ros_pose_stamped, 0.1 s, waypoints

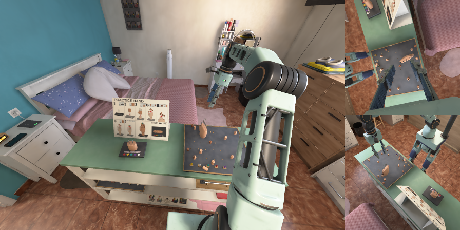R 623 -43 1143, -6 20 -98, 100 -1 -6, 52. Base. Camera 5 142 1543, 76 6 -65, 8 -100 0
pose: {position: {x: 0.6231, y: -0.0433, z: 1.1431}, orientation: {x: -0.710, y: -0.697, z: -0.049, w: 0.090}}
gripper: {position: 0.0521}
base: {forward: 0.0000, left: 0.0000, turn_left: 0.000}

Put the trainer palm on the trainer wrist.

pose: {position: {x: 0.6230, y: -0.0423, z: 1.1431}, orientation: {x: -0.882, y: -0.468, z: -0.014, w: 0.059}}
